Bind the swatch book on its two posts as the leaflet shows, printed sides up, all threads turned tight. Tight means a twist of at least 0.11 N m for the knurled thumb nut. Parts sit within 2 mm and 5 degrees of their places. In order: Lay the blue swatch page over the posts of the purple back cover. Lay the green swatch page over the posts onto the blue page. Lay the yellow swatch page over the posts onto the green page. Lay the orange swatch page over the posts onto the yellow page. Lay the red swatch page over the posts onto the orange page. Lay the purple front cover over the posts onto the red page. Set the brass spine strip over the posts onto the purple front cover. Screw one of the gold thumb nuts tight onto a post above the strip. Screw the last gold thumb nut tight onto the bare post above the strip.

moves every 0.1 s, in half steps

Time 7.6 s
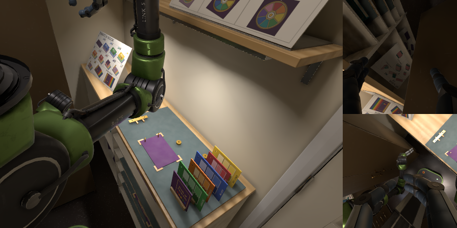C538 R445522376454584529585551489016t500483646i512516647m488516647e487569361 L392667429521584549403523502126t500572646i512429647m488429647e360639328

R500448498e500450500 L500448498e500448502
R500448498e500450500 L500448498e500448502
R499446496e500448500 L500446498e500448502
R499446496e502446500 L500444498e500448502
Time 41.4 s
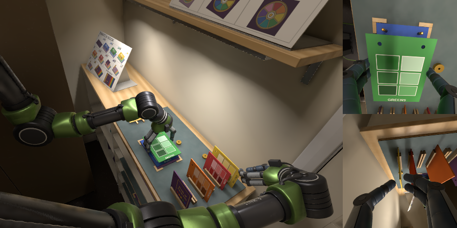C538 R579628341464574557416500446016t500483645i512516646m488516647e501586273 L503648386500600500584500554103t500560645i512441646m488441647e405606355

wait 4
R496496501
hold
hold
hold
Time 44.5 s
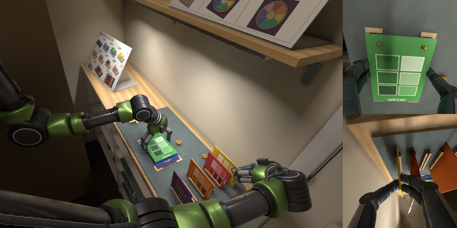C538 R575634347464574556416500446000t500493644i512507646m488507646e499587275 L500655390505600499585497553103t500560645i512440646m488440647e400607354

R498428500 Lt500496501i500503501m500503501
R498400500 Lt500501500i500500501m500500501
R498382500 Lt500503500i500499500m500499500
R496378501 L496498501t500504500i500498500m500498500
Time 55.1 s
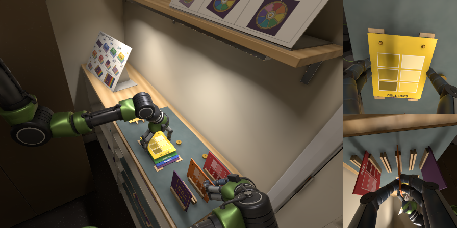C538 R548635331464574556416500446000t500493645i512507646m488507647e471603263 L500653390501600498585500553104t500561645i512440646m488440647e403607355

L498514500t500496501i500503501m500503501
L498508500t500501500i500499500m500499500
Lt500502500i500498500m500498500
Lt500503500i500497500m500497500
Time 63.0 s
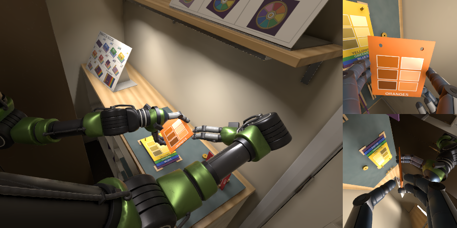C538 R535608361422546543438432461016t500483645i512516646m488516647e495586285 L515617374566567534564426522104t500560646i512439647m488439646e382607351

R570504450514498466500 L488520514486494520500
R562516452515496460500 L482530518482492529500
R559522454515496458500 L479536521478492535500
R557522454514498456500 L477538523477492537500
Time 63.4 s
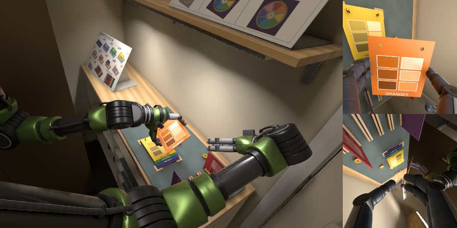C538 R549611352435560546425454453016t500483645i512516646m488516647e496587281 L512623378551581528574442533104t500560646i512439647m488439646e385608350

R557522456515498458500 L477540523477492537500
R557524454517498457500 L479540523477490537500
R559524454517496457500 L479540523477490537500
R557536454515496458500 L479540523477492537500
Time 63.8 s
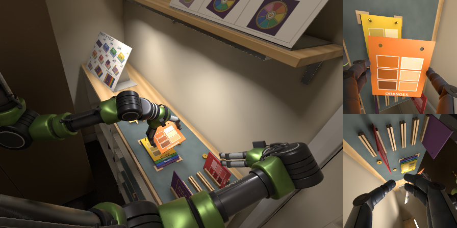C538 R560616344451570552417479449016t500483645i512516646m488516647e494590275 L508631382530594517583465544104t500560646i512439647m488439646e393608351

R555556457515496460500 L479540525477492537500
R544566464512498466500 L477548525477492537500
R529558476509500477500 L479560523479492537500
R515538488504500487500 L480568519482492531500
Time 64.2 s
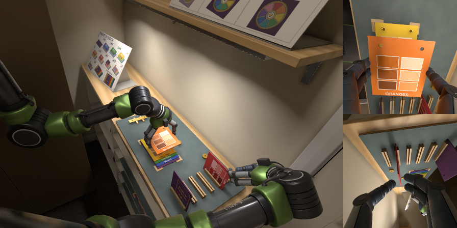C538 R567625339462574556415497447016t500483645i512516646m488516647e492593271 L504639385510599506585488551104t500560646i512439647m488439646e402607353

R503518496 L486564514487494522500
L491546509492496513500
L495524505
hold
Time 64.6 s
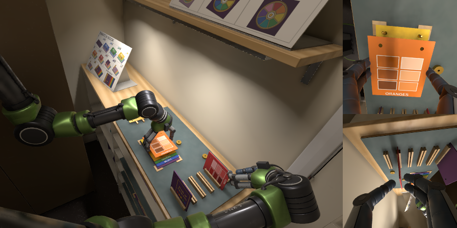C538 R568628338464574556416499446016t500483645i512516646m488516647e491593270 L503648387499600499585501553104t500560646i512439647m488439646e405606355

hold
hold
hold
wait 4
R493504507 L495500505
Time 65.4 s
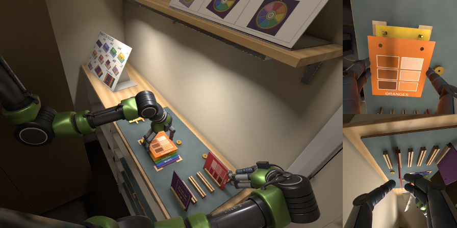C538 R568628338464574556416499446016t500483645i512516646m488516647e491593270 L503648387500600500585501553104t500560646i512439647m488439646e405606355

R490514513 L491502509502500498500
R483528522 L486506518
R480536529500500498500 L483508522501500496500t500487501i500511502m500513502
R481532527 L486506520
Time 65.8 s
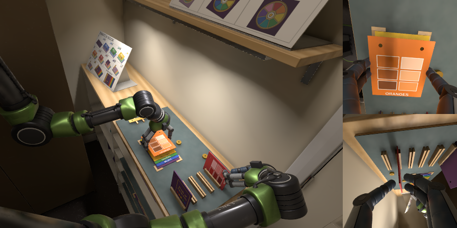C538 R566633342464575556416500446016t500483645i512516646m488516647e490594271 L501650390501600500584499553104t500560646i512439647m488439646e404607355

R486522518t500504500i500496500m500495500 L490504513
R491510509 L495506505
Rt500504500i500496500m500494500 L496508503
R498500500t500505500i500496500m500494500 L498510500
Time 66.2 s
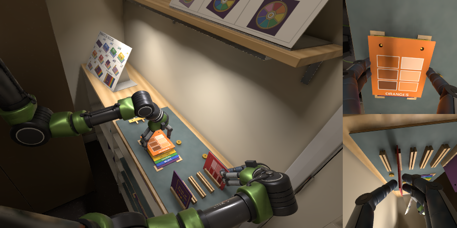C538 R565635344464575556416500446009t500486645i512513646m488512647e489594272 L500651391502600500585499553104t500560645i512439647m488439647e402607355

Ri500496500m500494500 L498510500
Rt500504500i500496500m500494499 L498510498
Rt500505500i500495500
Rt500499500i500495500m500499499
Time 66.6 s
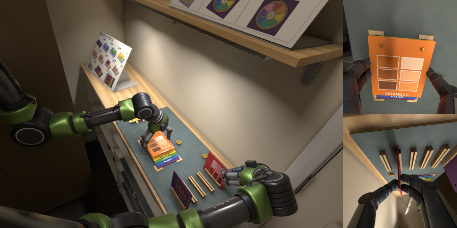C538 R565635344464575556416500446000t500490646i512508647m488507647e489594272 L500653391501600500585499553104t500560645i512439647m488439647e402607355

Rt500501499i500498500m500498499 L498500500
Rt500509495i500495497m500492496
Rt500519491i500490494m500486494
Rt500524487i500485492m500482491
Rt500522488m500482491
Ri500484492m500481491
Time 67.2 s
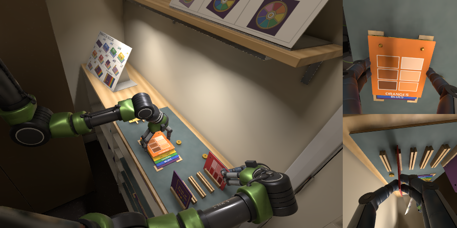C538 R565635344464575556416500446000t500492644i512507646m488506646e489594272 L500653391501600500585499553104t500560645i512439647m488439647e402607355

Rt500520489
L498502500
R498496498 L498508500t500490501i500508501m500509501
R498484498 Lt500497501i500503501m500503501
R498468498 L498504498t500501500i500499500m500499500
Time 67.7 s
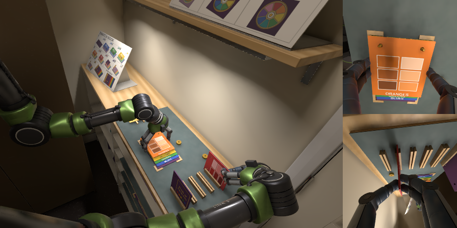C538 R565634344464575556416500446000t500492644i512507646m488506646e489594272 L500654391501600500585499553105t500561645i512439647m488439646e402607355

R498438500 Lt500502500i500498500m500498500
R498410500 L498498498t500503500i500497500m500497500
R498390500 L498486500t500504500i500496500m500496500
R496384499 L498468498t500510500i500491500m500491500
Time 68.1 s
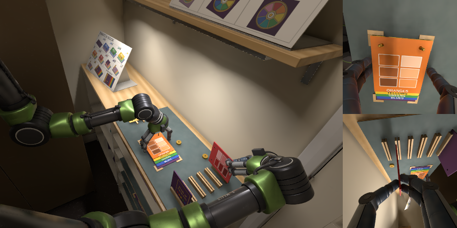C538 R565619344465575556415500447000t500492644i512507646m488506647e490594272 L500653391501600500585499553114t500565645i512434647m488434646e402607355

R492392501500500502500 L499438496504502497500t500508500i500494500m500494500
R487406506499500506500 L501412492505502493500m500496500
R472438514494500517500 L502396482510504485500
R457470524491502527500 L504390471515506476500
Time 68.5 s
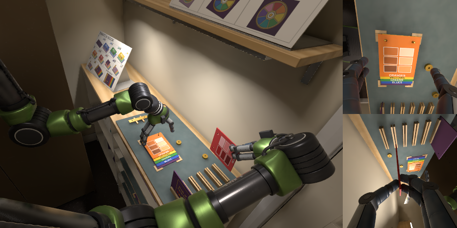C538 R562604345461574555415494447000t500492644i512507646m488506647e493591274 L501638389507600504585491552126t500572645i512429647m488429646e402607354

R442496534489502536500 L505390461520508469500
R434508539487504538500 L507388461522510465500
R433512539485502540500 L507390459522510465500
R433514539485504540500 L509394459522510465500
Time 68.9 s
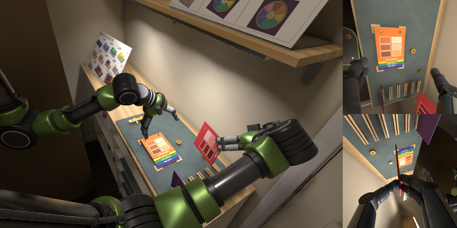C538 R550605352445567550418471450000t500492644i512507646m488506647e493590278 L503619383528595516584468544126t500572645i512429647m488429646e395607352

R434514539485504540500 L509416459522510465500
R434514539487504540500 L509440459522510465500
R433514539487502540500 L507470461522510465500
R432514537487502540500 L507488461521510463500
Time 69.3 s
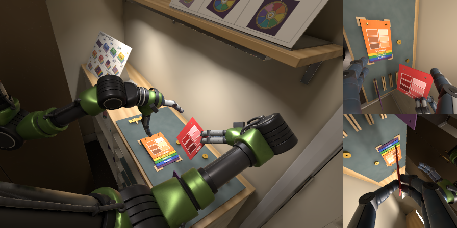C538 R539608358431556546428448455000t500492644i512507646m488506647e492590282 L505608376548584527577445534126t500572645i512429647m488429646e388608351

R434514537485502538500 L507500461521510463500
R440512534486504534500 L507502461522510465500
R455508526489502526500 L506502467516508472500
R470504516494502517500 L505502473512506480500
